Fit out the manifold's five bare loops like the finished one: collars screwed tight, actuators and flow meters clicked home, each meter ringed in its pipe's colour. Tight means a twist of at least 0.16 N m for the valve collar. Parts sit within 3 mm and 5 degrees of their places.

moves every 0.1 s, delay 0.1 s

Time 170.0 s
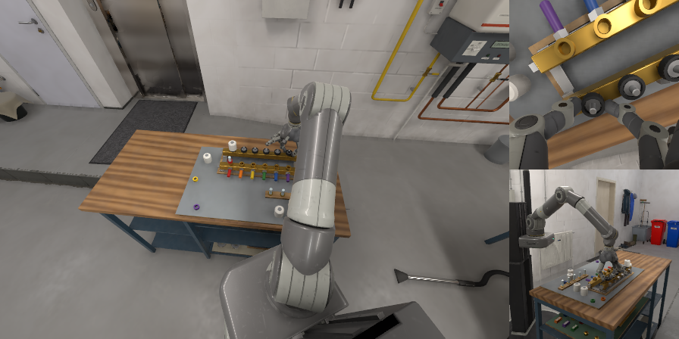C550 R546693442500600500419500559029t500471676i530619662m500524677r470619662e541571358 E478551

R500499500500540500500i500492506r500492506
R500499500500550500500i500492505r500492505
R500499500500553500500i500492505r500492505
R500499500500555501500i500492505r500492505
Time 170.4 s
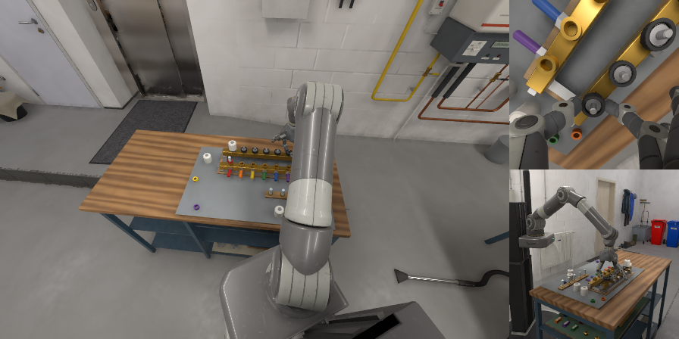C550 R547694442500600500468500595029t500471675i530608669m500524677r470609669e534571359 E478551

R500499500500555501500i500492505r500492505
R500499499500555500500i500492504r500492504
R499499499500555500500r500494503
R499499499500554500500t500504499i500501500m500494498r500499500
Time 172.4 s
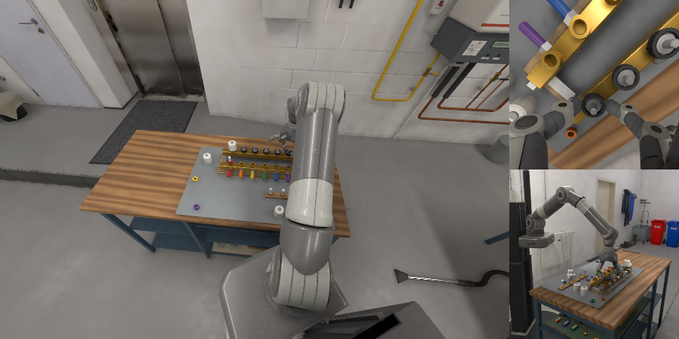C550 R547694442500600501458499591030t500471675i530622659m500525677r470618663e535571359 E478551

R500499500500555501500t500509498i500492506m500488497r500495504
R500499500500555501500i500492506r500497502
R500499500500555500500i500492505r500498502
R499499500500555500500t500506498i500495503m500491497
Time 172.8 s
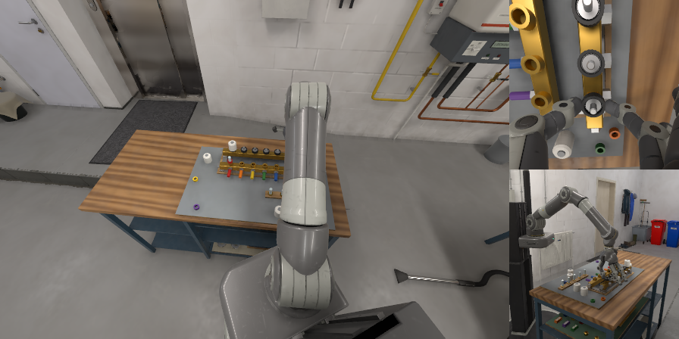C550 R547694442499600500541500591029t500471675i530612667m500524677r470610669e527572360 E478551

R499499499500554500500t500502499i500502498m500498499r500501500
R499500499500546500500t500499500i500506496m500501500r500501499
R499500500500507500500t500498500m500502500
R500500500500465500500t500496500m500502500
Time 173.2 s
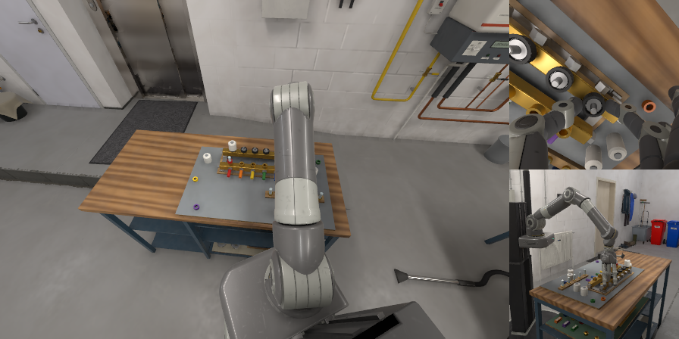C550 R547693442500600501590500544032t500471675i530612666m500527678r470610669e522572361 E478551

R501500500500447500500m500502500
R500500500500444500500t500498500m500501499r500500501
R499500500500444500500t500499500i500505497m500503500r500506496
R500499500500444500500t500501500i500508494m500501500r500509493
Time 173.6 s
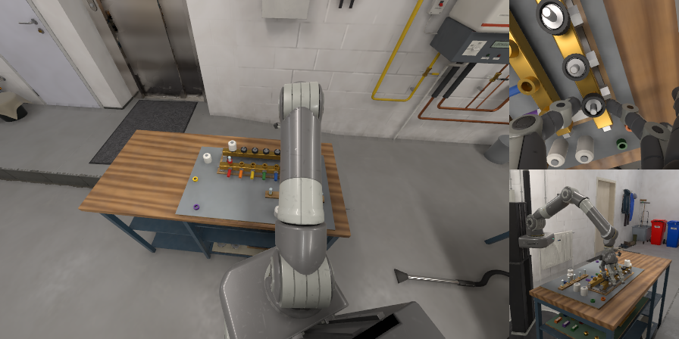C550 R546694442499600500532500595037t500468675i530614665m500528677r470612668e530571360 E478551

R501499500500444499500i500507494r500510492
R500500500500444499500t500503500i500505495m500497500r500510492
R499500499500445500500t500504500m500496500
R500500500500452500500t500504500
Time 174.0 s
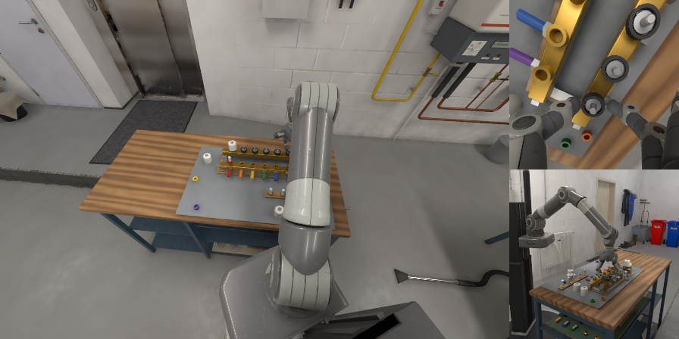C550 R546693442500600500448500586036t500469675i530618662m500528678r470622660e538571359 E478551

R501500500500487500500t500501500m500499500
R500500501500528500500t500503499i500504497m500495499r500500499
R499500501500549500500t500507498i500499500m500489497r500496503e489500501
R500500500500554501500t500508497i500495504m500487496r500492506
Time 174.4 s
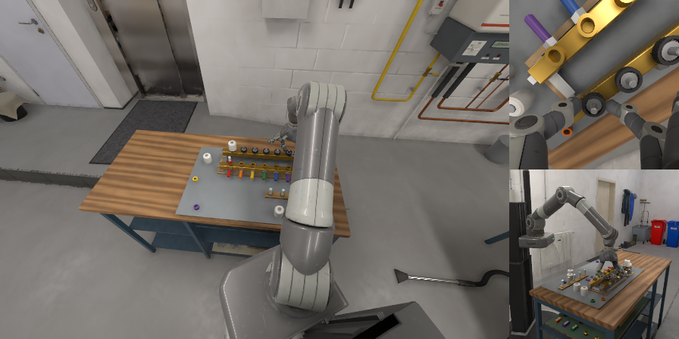C550 R547693442500600500449500586031t500471676i530620661m500525677r470621661e537571359 E478551

R500500499500555501500t500511497i500492506m500488496r500493505
R500499500500555500500i500492506r500496503
R499499500500555500500i500492505r500499500
R500499500500555500500t500509498i500493505r500502498
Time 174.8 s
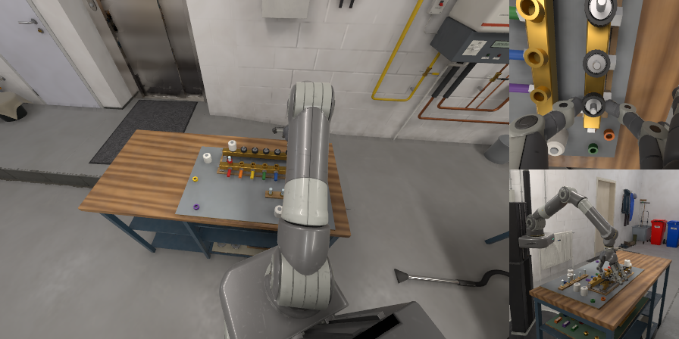C550 R547693442500600501531500595029t500472675i530612667m500524677r470607671e530571360 E478551

R500499500500555500500t500504499i500499501m500494498r500501499
R499500500500555500500t500499500i500504497m500501500
R499500500500529500500t500498500m500502500
R500500500500483500500t500497500m500502500
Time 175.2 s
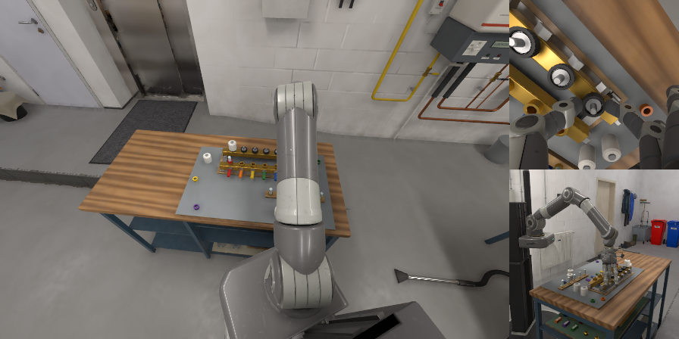C550 R547693442500600501590500544032t500471676i530610668m500526677r470603673e523572361 E478551

R501500500500453500500t500496500i500502499m500502500r500505497
R500500500500444500500t500498500
R499500500500443500500i500502499m500502500r500507496
R500500500500444500500t500499500i500506495m500502500r500509494
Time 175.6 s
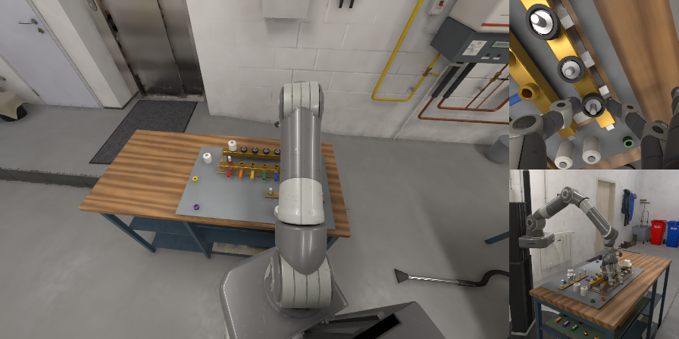C550 R546693442500600500542500591037t500468676i530613666m500528678r470607671e530571360 E478551

R501499500500444500500t500501500i500508493m500501500
R500499499500444500500i500508493r500512491
R499500499500445500500t500505500i500507494m500496500r500513489
R500500500500447499500
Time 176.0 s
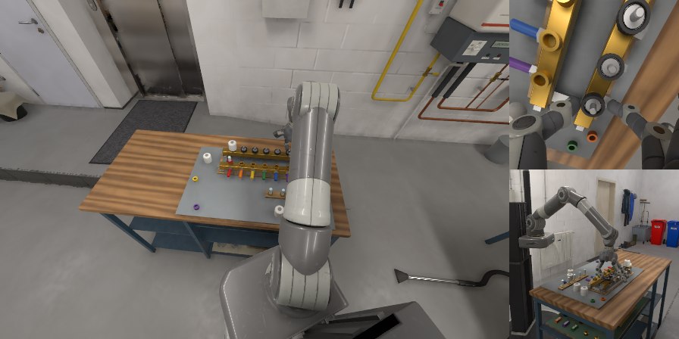C550 R546693442499600500458500591038t500468676i530622659m500530678r470616664e538571359 E478551

R500500500500467500500t500504500
R500500500500508500500t500501500i500500501
R500500501500541500500t500504498i500496504m500494498r500502498
R499500501500553500500t500508497i500493506m500488496r500498502
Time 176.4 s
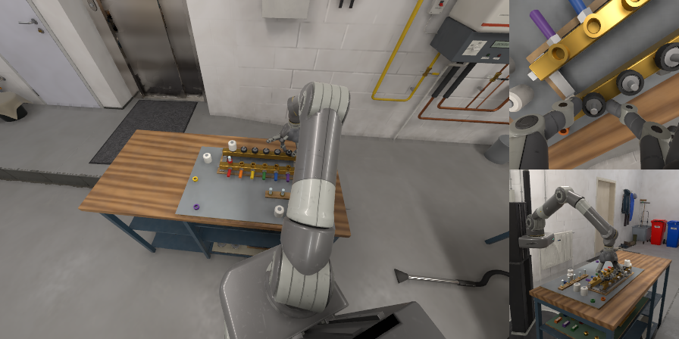C550 R546693442500600500440500580033t500471676i530625657m500527678r470620661e538571359 E478551

R500500500500555500500t500509497i500491507m500488496r500494505
R500499500500555501500t500510498i500492506m500488497r500493505
R499499500500555500500i500492506r500493505
R499499500500554500500i500492505r500495504
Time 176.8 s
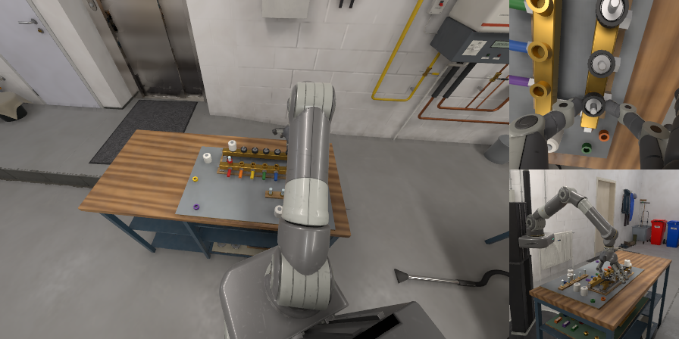C550 R547693442499600500521500598029t500472675i530614665m500524677r470613667e530571360 E478551

R499500500500554500500t500506498i500496503m500492497r500497502
R500500500500555500500t500502499i500502498m500497499r500501499
R500500500500547500500t500499500i500506496m500501500r500503498
R499500500500507500500t500498500m500502500
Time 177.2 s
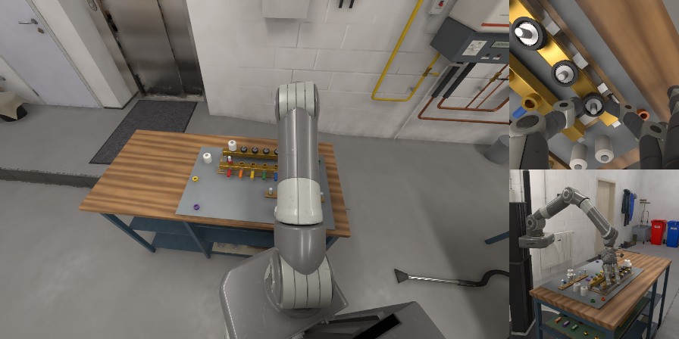C550 R547693442500600500586500551031t500471676i530611668m500525677r470610668e522572361 E478551

R500500500500465500500t500496500m500503500
R501500500500447500500
R500500500500443500500
R499500500500444500500i500504497m500502500r500504496
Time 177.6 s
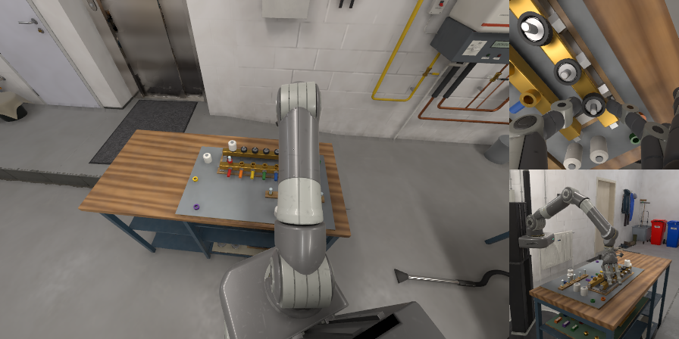C550 R546693442500600500552500586037t500468676i530615665m500528677r470613667e529571360 E478551

R500500500500444500500t500501500i500507495m500500501r500506495
R500499500500444500500i500507494r500509493
R500499500501445500500t500504500i500506495m500497500r500509492
R500500499501446500500t500505500m500495500r500506495
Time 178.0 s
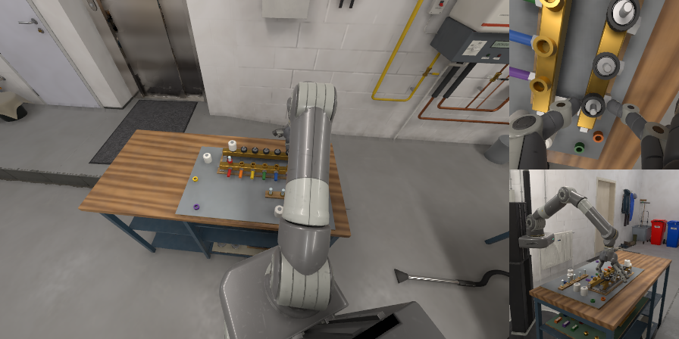C550 R546693442500600500468500595037t500468676i530620661m500529678r470620661e537571359 E478551

R500500499500449500500t500501499m500497499
R500500501500467500500t500504499i500501499m500493498r500498502
Rt500507498i500496504m500488496r500494505
R500500500500499500500t500509497i500492507m500487496r500491507
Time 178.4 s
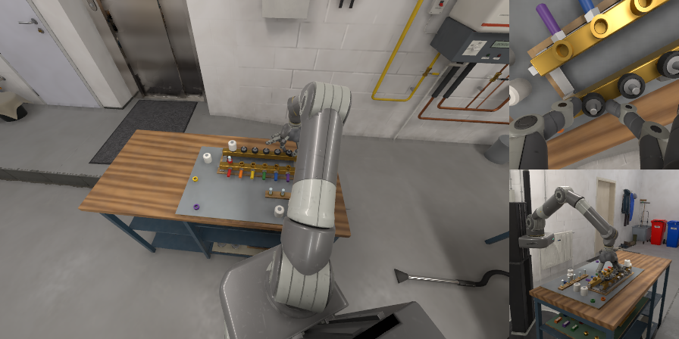C550 R546693442499600501419499559031t500470676i530622659m500525677r470623658e541571358 E478551

Rt500509498i500490508m500490497r500492506
R500500500500503500500t500505499m500496499r500492506
R500499500500520500500t500504499r500492505
R500500500500539500500r500492505
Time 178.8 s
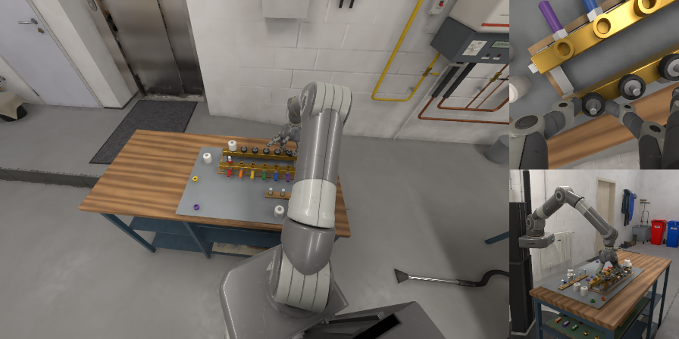C550 R546693442499600501423499564030t500471675i530613667m500525678r470613666e540571358 E478551

R499500500500550500500t500505499m500493498r500492505
R500500500499554500500t500506498i500498501m500491497r500492505
R500500500499555500500t500508498m500489497r500492505
R500500500500554500500t500509498i500498501m500488497r500494503
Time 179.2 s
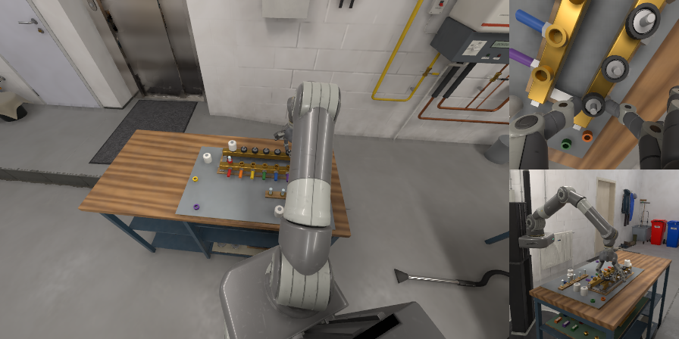C550 R547693442500600500489500599030t500471675i530610669m500525677r470603673e533571360 E478551

R500500500500554500500i500495503m500487496r500496502
R499500500500555500500i500494504
R499500500500555500500t500504499i500498501m500494498r500501500
R499500499500555500500t500499500i500503498m500501500r500502499
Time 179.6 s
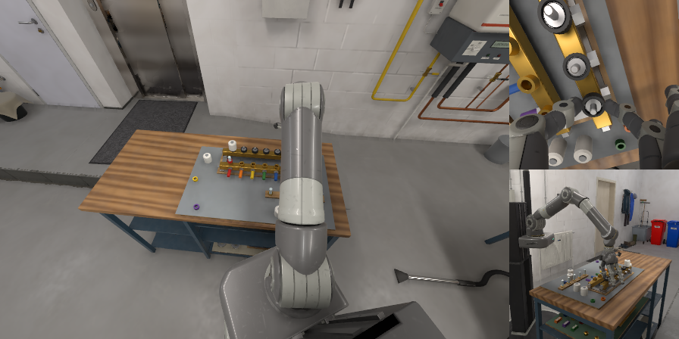C550 R547693442500600500567500574030t500472676i530605672m500524678r470598675e525572361 E478551

R499500500500529500500t500498500m500502500
R500500500500483500500t500497500m500502500
R501500500500453500500t500496500m500502500
R501500500500444500500t500497500m500502500
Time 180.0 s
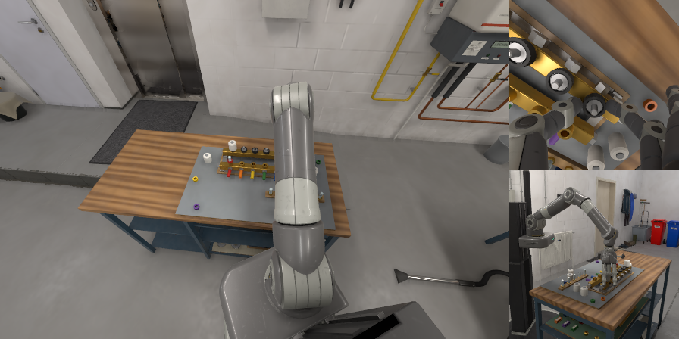C550 R547693442500600500576500564035t500469676i530608670m500528678r470600674e525572361 E478551

R499500500500444500500i500506495m500503500r500509495
R499500500500444500500i500511492r500516490
R500499500500444500500t500501500i500512491m500499500r500516489
R501499500500444500500i500509493m500499500r500514489
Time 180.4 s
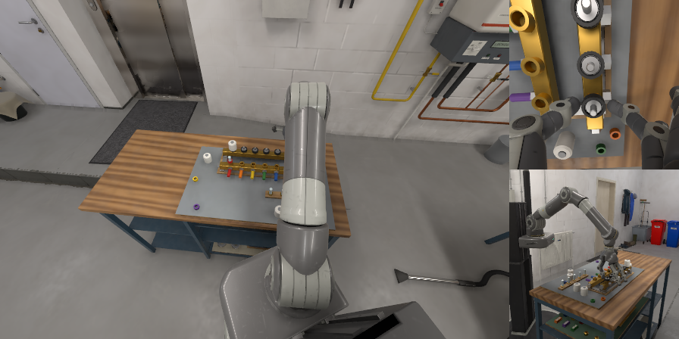C550 R546693442500600500500500600040t500467676i530616664m500530678r470611668e534571359 E478551

R500500500500445500500t500505500i500506494m500495500r500511491
R500500499500446500500t500505500
R500500499500467500500t500502500m500499500
R500500500500509500500t500502499i500500501m500497499r500500501
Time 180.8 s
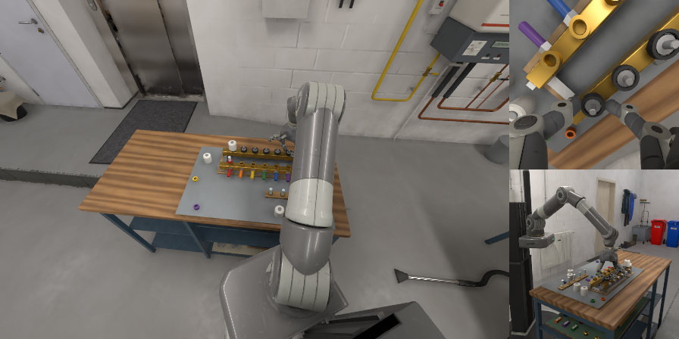C550 R546693442500600500427500569033t500470676i530623657m500527678r470624657e540571358 E478551

R499500501500541500500t500505498i500498502m500491497r500494505
R499500501500552500500t500508497i500493506m500486495r500493506
R500499500500555500500i500490508m500489496r500492506
R500499500500555500500t500510498i500492506m500488497r500492506
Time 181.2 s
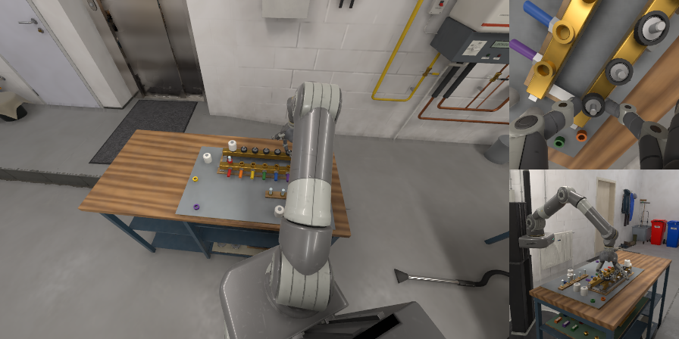C550 R546694442500600500478500598029t500471675i530616664m500524677r470619662e533571359 E478551

R500499500500555500500i500496503r500492506
R500499499500555500500i500498501r500492505e487500501
R500500499500554500500t500506498m500491497r500496503
R500500500500554501500t500501499i500502499m500497499r500502498
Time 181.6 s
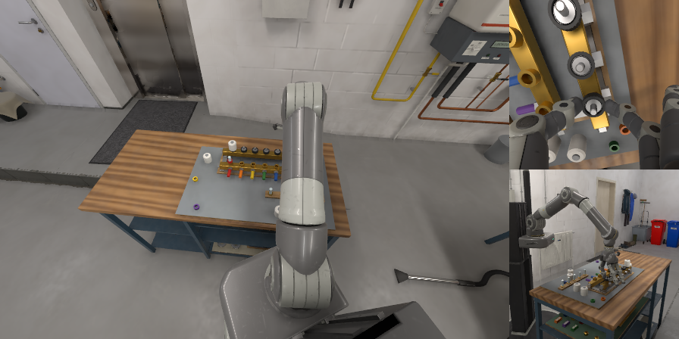C550 R547694442500600500559500581029t500472676i530606672m500525678r470609669e527572360 E478551

R500500500500547500500t500498500m500500499r500505496
R499500500500507500500t500497500m500502500
R499500500500465500500t500496500m500503500
R501499500501447500500t500497500
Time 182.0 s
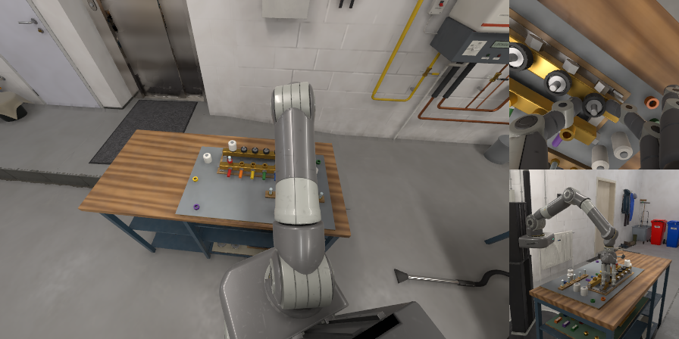C550 R547694442500600500583500556034t500470676i530607671m500527678r470613666e526572361 E478551

R500500500501443500500
R500500499500444499500t500499500i500508494m500502500r500505497
R500499500500444499500t500501500i500511492m500501500r500506496
R500499500500444500500i500508494r500507495
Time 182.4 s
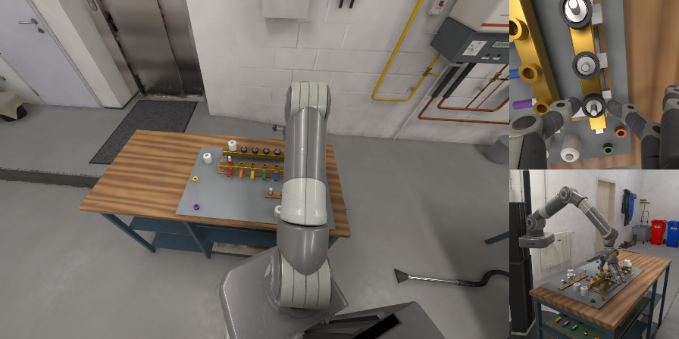C550 R546694442500600501511499599039t500467676i530609669m500529678r470617663e533571359 E478551

R500500500500444500500t500504500i500513489m500497500r500507494
R500500500500445500500t500505500m500496500
R500500500500451500500
R500500500500487500500t500501500m500499500r500501500
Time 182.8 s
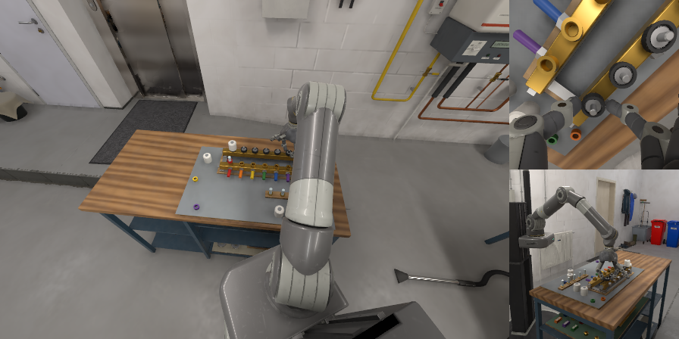C550 R546693442499600500433499574033t500470676i530623659m500527678r470624657e541571358 E478551

R500500501500528500500t500504498i500497503m500494498r500496503
R500500501500549500500t500508497i500493506m500489496r500493506
R499500500500554500500t500509497i500493506m500488496r500492506
R499499500500555500500t500510498i500492506m500488497r500492506
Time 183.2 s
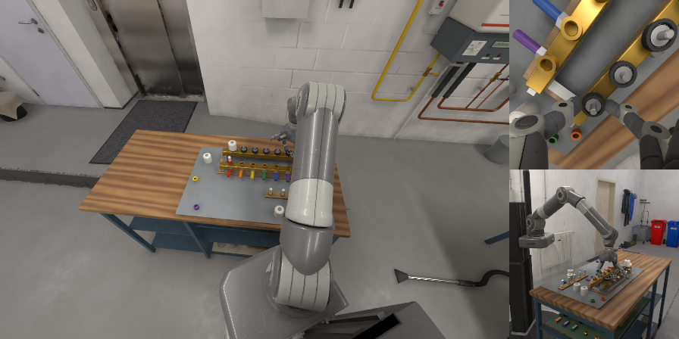C550 R547694442500600501468499595030t500471675i530619661m500525677r470620661e535571359 E478551

R500499500500555500500i500492506r500492506
R500499500500555501500i500492506r500492505
R500500500500555501500t500509497i500493505r500493505
R499500500500555500500t500504499i500499501m500494499r500499501
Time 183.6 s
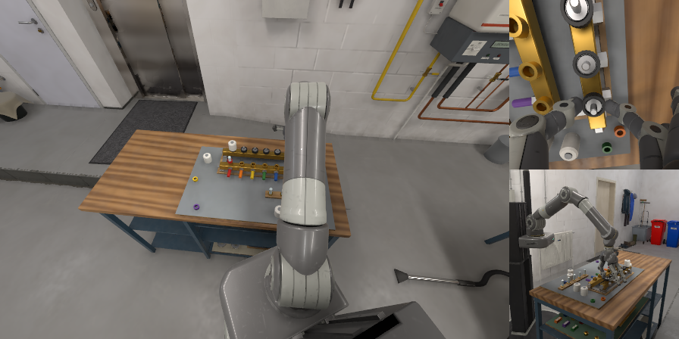C550 R547694442499600501550500586029t500472676i530610668m500525677r470610668e528571360 E478551

R500500500500555500500t500499500i500504497m500500499r500505497
R500500499500529500500t500498500i500505496m500501500
R501501498499484500500t500496500m500502499
R501500499500453500500t500496500m500502500
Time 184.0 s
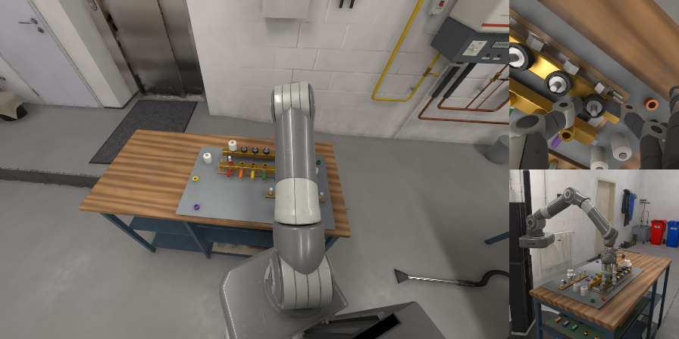C550 R547693442500600501587500549033t500471676i530613667m500527678r470613666e524572361 E478551

R500500500500444500500m500502500
R500500500500444499500t500498500i500504497m500502500r500504497
R499499500500444500500i500507495m500502500r500507494
R500499500500444500500t500501500i500510492m500500501r500510492
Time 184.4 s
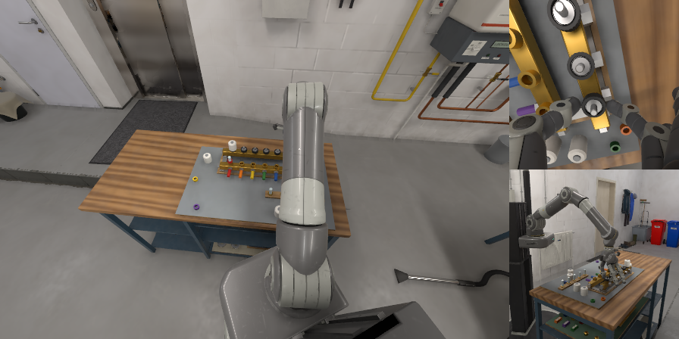C550 R546694442500600500521500598039t500467676i530616664m500530677r470615664e532571360 E478551

R501500500501444500500
R500500500500445500500t500505500m500496500r500505496
R500500500500446499500t500505500m500495500
R500500500500466500500t500501500m500498500
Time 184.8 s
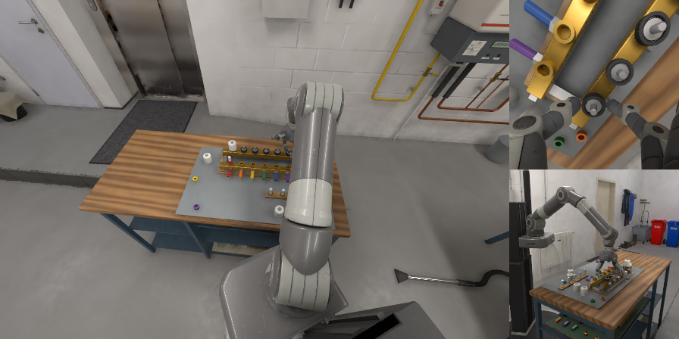C550 R546693442500600500440500580035t500470676i530622659m500528678r470624657e540571359 E478551

R500500500500507500500t500503499i500501499m500495499r500498502
R499500501500528500500t500506498i500497502m500490497r500493506
R499500500500518500500t500509497i500493505m500486495
Ri500492506m500488496r500492506
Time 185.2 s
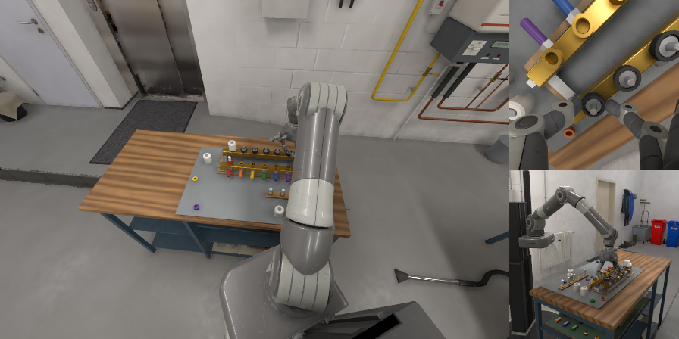C550 R547694442500600500444500583031t500470676i530618663m500525678r470621661e538571359 E478551

R500499500500501500500t500511497i500495504m500487496r500492506
Ri500498501r500492506
Rr500492505
Rr500492505
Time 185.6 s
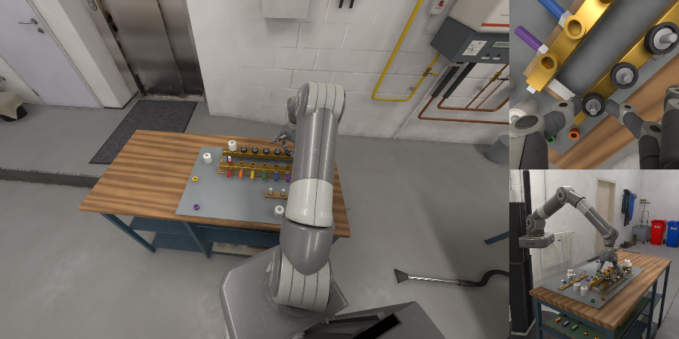C550 R547694442500600500445500584030t500471675i530607671m500525678r470611668e538571359 E478551

Ri500503498r500492505
R499499500i500504497r500492505
hold
hold
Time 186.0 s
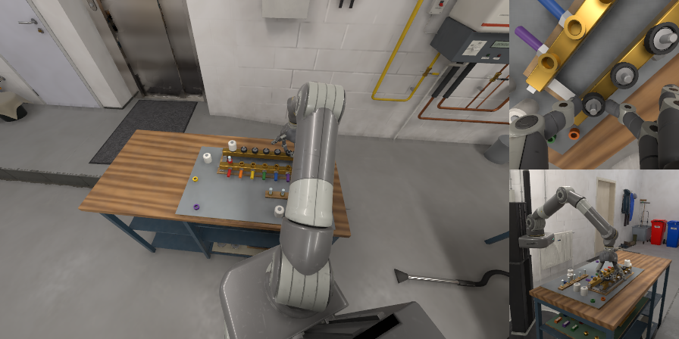C550 R546694442500600500445500584030t500471676i530604673m500525678r470601674e538571359 E478551

R499499500500504500500t500513496i500506496m500483494r500499500
R499499500500509500500t500521493i500508495m500471488r500501499
R499499500500515500500t500526489i500507496m500463482r500500499
R499498500500520500500t500526489i500504497m500463482r500497501
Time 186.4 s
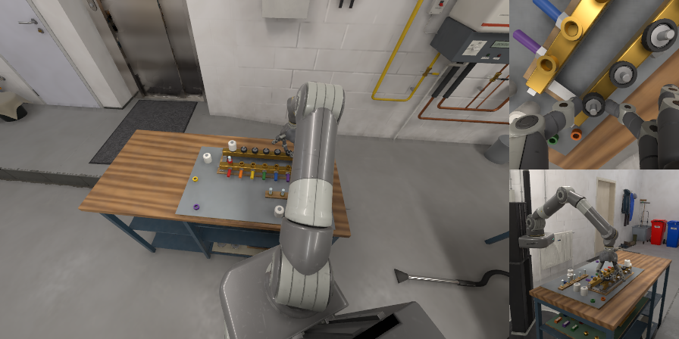C550 R546694442500600500453500588028t500472675i530606672m500524677r470600674e537571359 E478551

R500498500500522500500t500526489r500496502
R500498500500520500500t500526490i500499501
R500498501500512500500i500495503m500464483r500498501
Rt500525490i500496502
